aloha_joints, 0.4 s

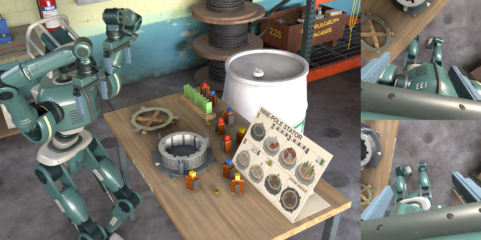R joints 159 28 -124 81 -34 107 -138, 377 -177 460, 0 0 -100, 0 -100 0, 110. L joints 161 27 -105 92 153 -108 66, 271 100 473, 0 0 -100, 0 -100 0, 108. Torso joints 380. Base. Camera 1310 -1026 1130, -47 71 -53, 85 53 -5
[2.803, 0.473, -1.834, 1.598, 2.670, -1.879, 1.159, 0.98, 2.779, 0.484, -2.172, 1.406, -0.598, 1.866, -2.404, 1.00, 0.380, 0.000, 0.000, 0.000]

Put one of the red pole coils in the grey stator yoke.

[2.657, 0.637, -1.782, 1.878, 2.527, -1.754, 1.317, 0.50, 2.780, 0.485, -2.172, 1.410, -0.598, 1.864, -2.402, 1.00, 0.381, 0.000, 0.000, 0.000]
